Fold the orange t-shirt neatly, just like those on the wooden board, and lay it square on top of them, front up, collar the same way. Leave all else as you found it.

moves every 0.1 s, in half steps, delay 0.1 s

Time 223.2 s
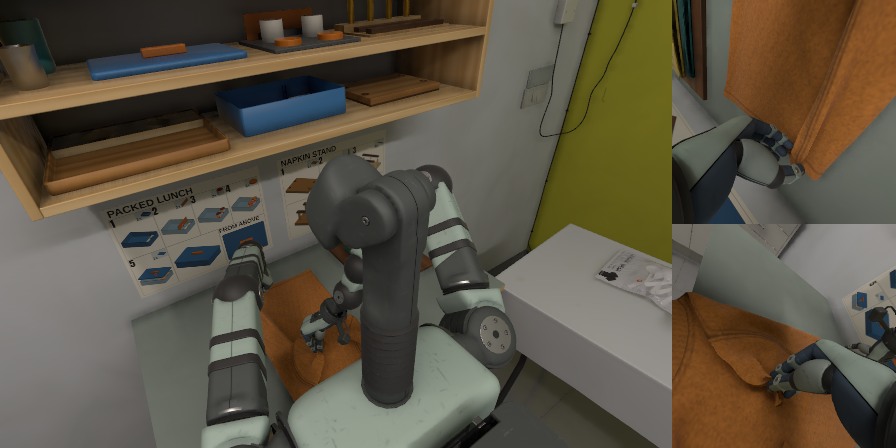C534 R480694396507600499402507519000t513533606i518545606m504543607r489538603e545592410 L429694446438578508432451446022t513478605i518443605m503443605r489443602e452620363

L494484493511500474500
L494486493512498473500
L494492493510498472500
L494496493510500472500
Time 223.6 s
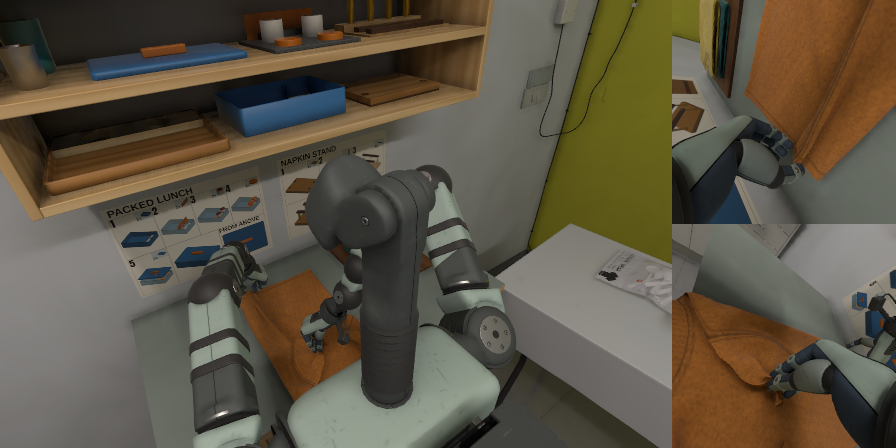C534 R480694396507600499402507519000t513533606i518545606m504543607r489538603e545592410 L428691445453587514424469442022t513478605i518443605m503444605r489443602e442615360

L494498493510500472500
L495498491512498473500
L493500490511498474500
L493502490509498474500
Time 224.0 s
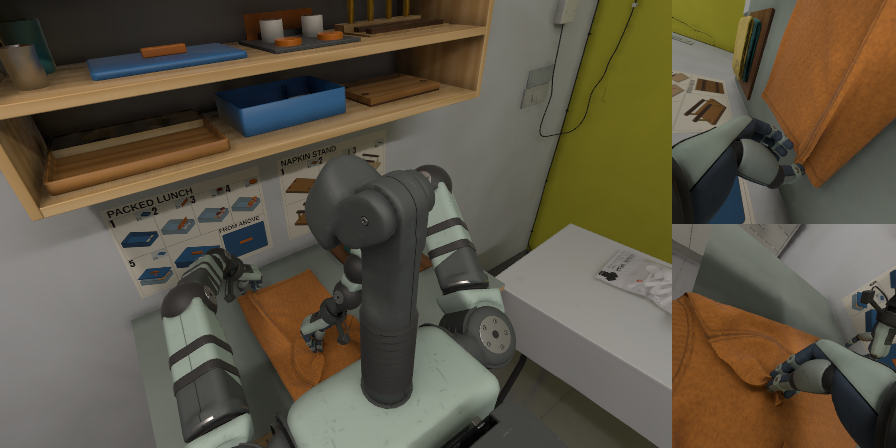C534 R480694396507600499402507519000t513533606i518545606m504543607r489538603e546592410 L428690445473594522421491440022t513478605i518443605m503444605r489443602e432617355

L494502489510498472500
L492504488511498474500
L493504490510500476500
L495504491509500480500
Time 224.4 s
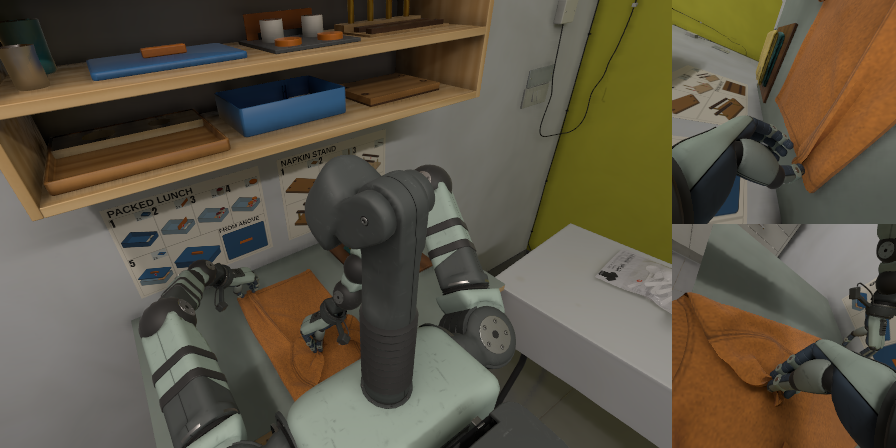C534 R480694396507600499402507519000t513533606i518545606m504543607r489538603e546592410 L426691443491595529422512439022t513478605i518443605m503444605r489443602e423622351

L497504492506500485500
L499502493503500493500
hold
hold
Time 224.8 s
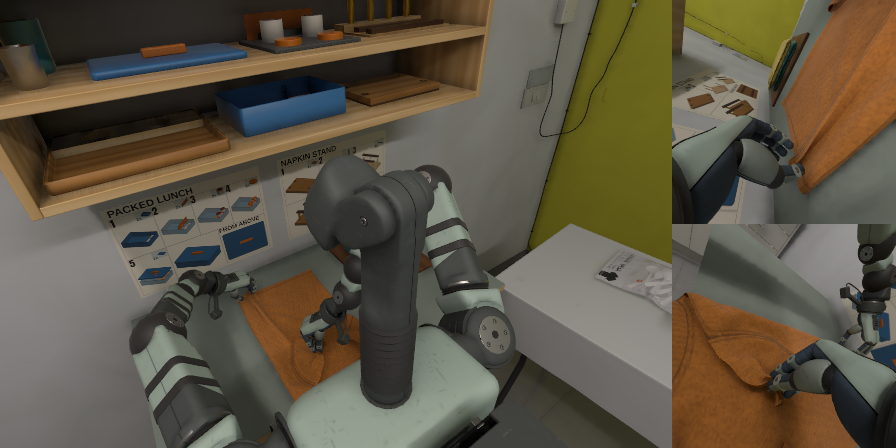C534 R480694396507600499402507519000t513533606i518545606m504543607r489538603e545592410 L426692443503594534424523440022t513478605i518443605m503444605r489443602e419627349

hold
hold
L503500499
L505500498
L505500498501500498500
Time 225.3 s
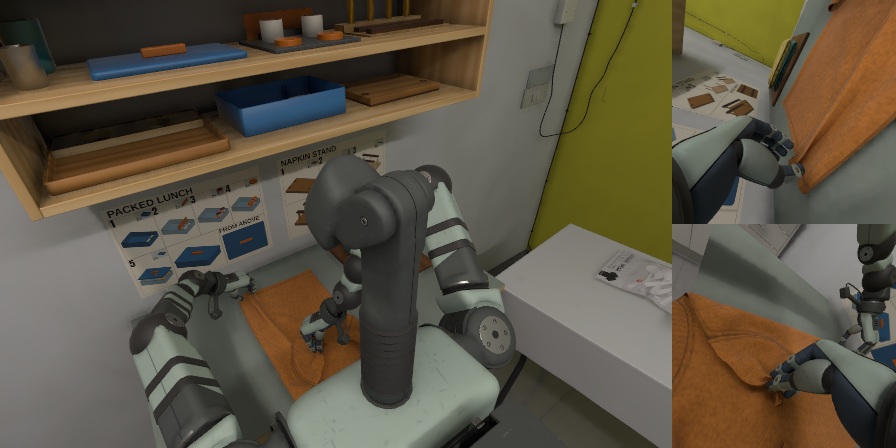C534 R480694396507600499402507519000t513533606i518545606m504543607r489538603e545592410 L426692443502594533424523440022t513478605i518443605m503444605r489443602e420628349

hold
hold
hold
L496498494499500502500t500496500i500504500m500503500r500503500
L491498490t500495500i500505500m500504500r500505500
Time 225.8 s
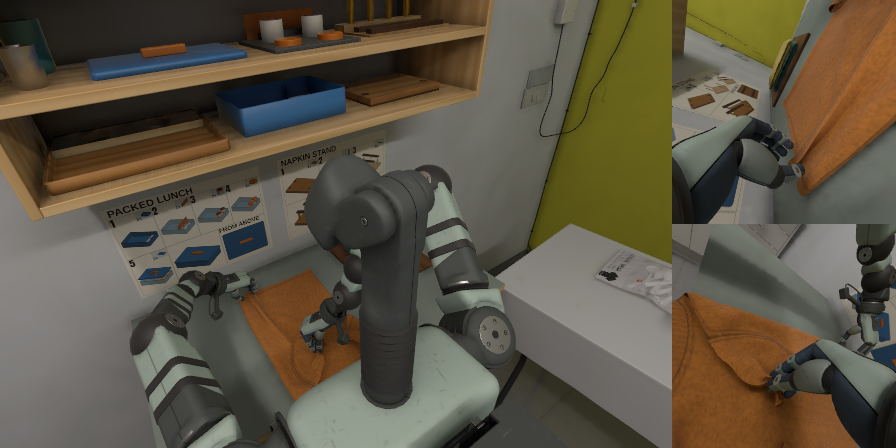C534 R480694396507600499402507519000t513533606i518545606m504543607r489538603e545592410 L426692443503594534424524440022t513478605i518443605m503444605r489443602e419628349

L490500487498500504500t500495500i500505500m500504500r500505500
L493504486497500503500t500495500i500505500m500504500r500505500
L496506489t500495500i500504500m500504500r500505500
L499506493499498502500t500498500i500502500m500502500
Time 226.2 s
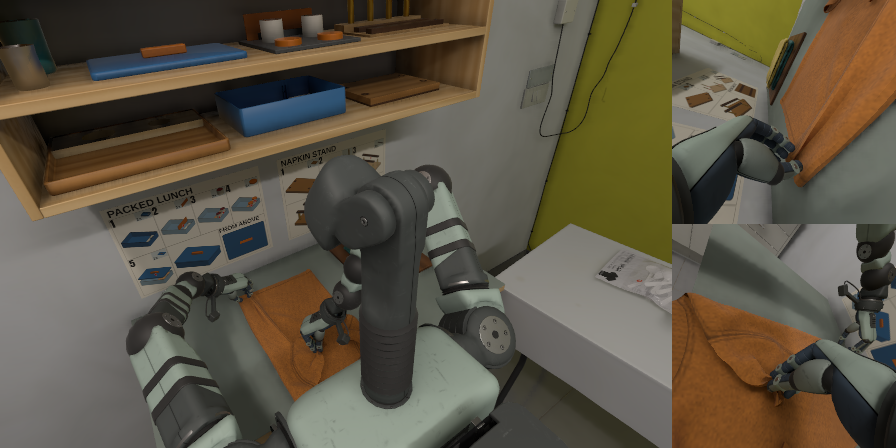C534 R480694395507600499402507519000t513533606i518545606m504543607r489538603e545592410 L424693441501595532423522439012t513473605i518449605m503448605r489448602e419627348

L502508495t500495499i500503499r500502500
L506508496t500499500i500501500m500501500
L509506500t500498499i500502499m500501500
L512500503t500494498i500504499m500502500
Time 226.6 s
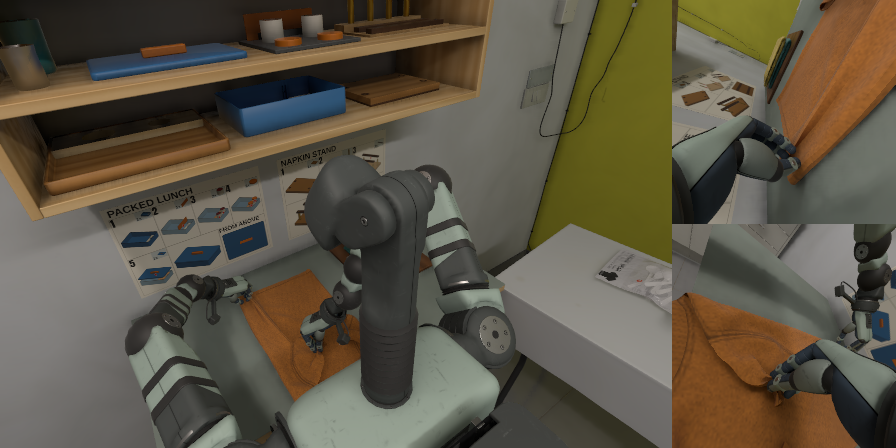C534 R480694396507600499402507519000t513533606i518545606m504543607r489538603e545592410 L424695440500595532424521439004t513469604i518452605m503450605r489452602e418627348

L518498508t500501500i500500501
L524498510i500499501
L526500511
L525500513
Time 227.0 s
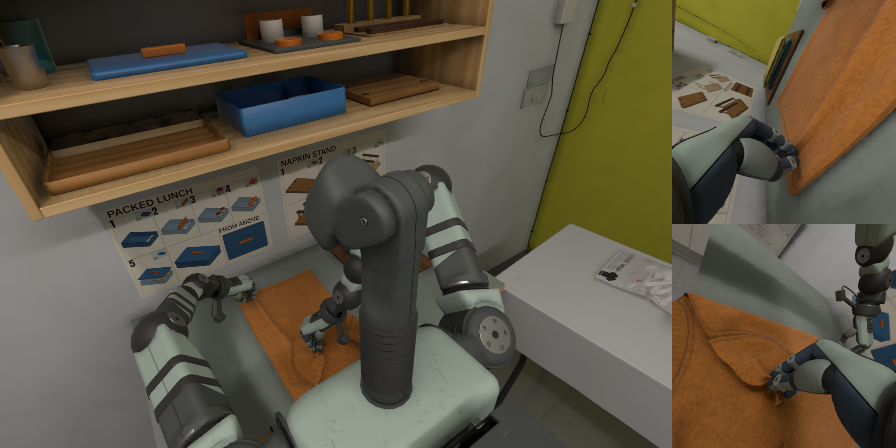C534 R480694396507600499402507519000t513533606i518545606m504543607r489538603e545592410 L427695442500595532424521439002t513468604i518453606m503452605r489452602e420627349

L525500513
L523498512
L524498510
L522500510
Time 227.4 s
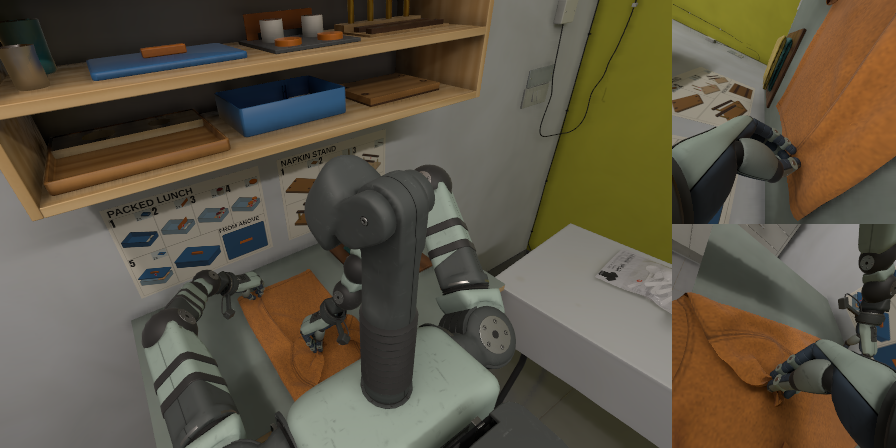C534 R480694396507600499402507519000t513533606i518545606m504543607r489538603e545592410 L433696445500595532424521439004t513469604i518453606m503452605r489452602e424628352

L518498508
L515498506
hold
hold
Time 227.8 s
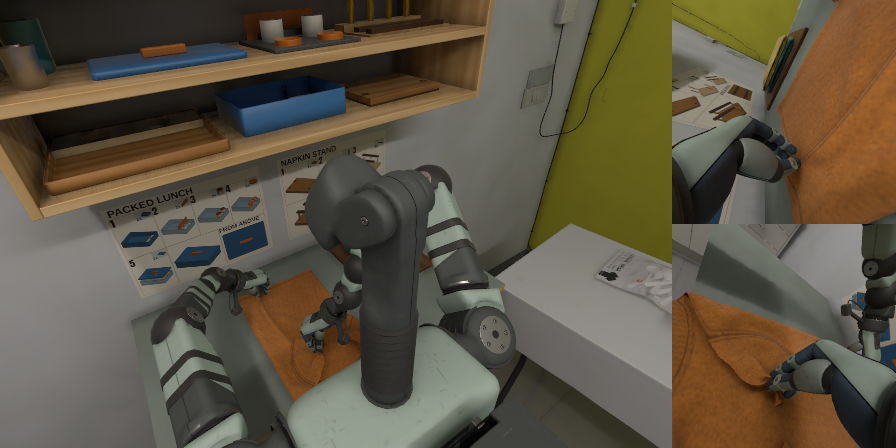C534 R480694396507600499402507519000t513533606i518545606m504543607r489538603e545592410 L436696448500595532424521439004t513469604i518453606m503452605r489452602e426629354

hold
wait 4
R498494495500498500500 L500502496
R492490492 L500506496
R490486489501498503500
